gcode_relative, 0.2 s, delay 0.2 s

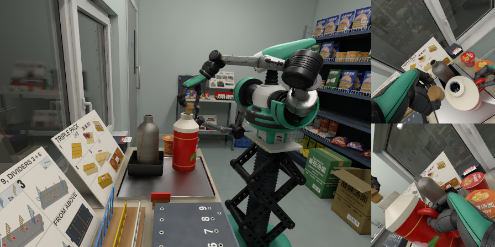R 467 -45 159, 12 98 -13, 99 -12 0, 4, tips 15 38 124, 21 57 126, 4 56 125, -13 57 122, -27 59 109. L 481 88 344, -1 0 -100, -98 19 1, 34, tips 15 -24 124, 21 -73 126, 4 -73 125, -12 -67 121, -28 -68 109. Base. Camera 702 979 519, -22 -93 -28, -98 21 6

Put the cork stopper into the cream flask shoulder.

T2 G91 G1 X-1.0 Y-9.1 Z-19.4 A-0.3 B-0.5 C1.9 S19.3
T2 M100 (thumb) -0.5 -2.9 -1.0
T2 M100 (index) -0.2 1.6 -0.9
T2 M100 (middle) 0.6 0.9 -0.6
